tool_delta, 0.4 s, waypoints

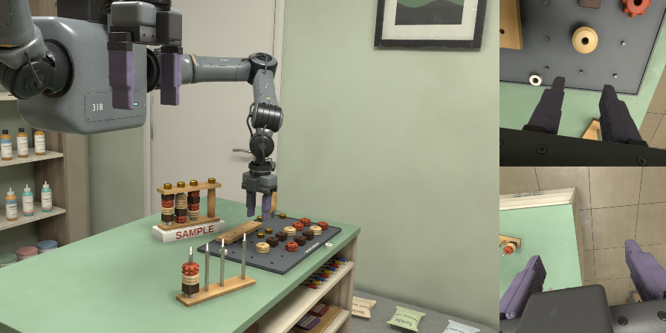R -140 48 674, 0 100 0, -43 0 -90, 94. L 41 425 1368, 0 100 0, 82 0 -57, 41. Base. Camera 563, 1 20 98, 100 -4 0

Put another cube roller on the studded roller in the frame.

R500500501500500500500 L584492533500500499500 B501500500
